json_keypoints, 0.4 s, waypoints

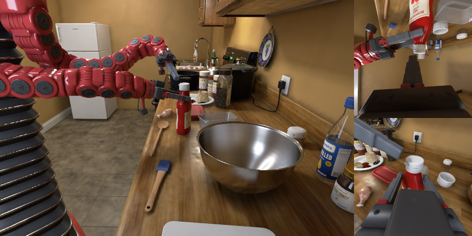R 514 559 154, 27 92 -29, 96 -28 0, 57. L 475 558 226, 84 -33 -43, 32 94 -11, 0. Camera 1067 -11 374, -67 65 -37, 70 72 0
{"right": {"points": [481.2, 449.2, 188.1, 476.9, 570.4, 153.7, 550.6, 548.6, 153.4]}, "left": {"points": [374.9, 597.4, 278.2, 478.6, 567.0, 225.1, 472.3, 548.1, 227.3]}}

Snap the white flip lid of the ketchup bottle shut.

{"right": {"points": [477.4, 445.0, 187.2, 462.3, 569.0, 151.4, 558.1, 540.5, 151.6]}, "left": {"points": [349.4, 643.2, 261.9, 449.4, 629.5, 190.5, 420.3, 578.5, 184.0]}}
